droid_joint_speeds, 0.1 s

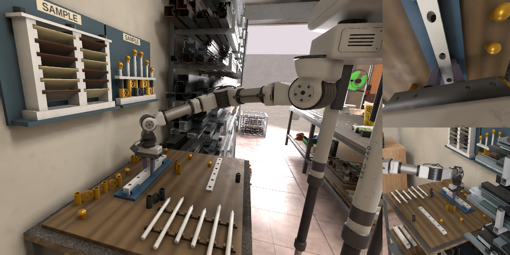R joints 40 84 -107 76 88 -72 128, 829 -27 42, 0 0 -100, 100 -1 0, 24. Torso joints 645. Base. Camera 448 700 447, 24 -94 -24, -96 -26 4

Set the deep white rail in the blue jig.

[0.00, 0.00, 0.00, 0.00, 0.00, 0.00, 0.00, 0.62, 0.000, 0.000, 0.000, 0.00]
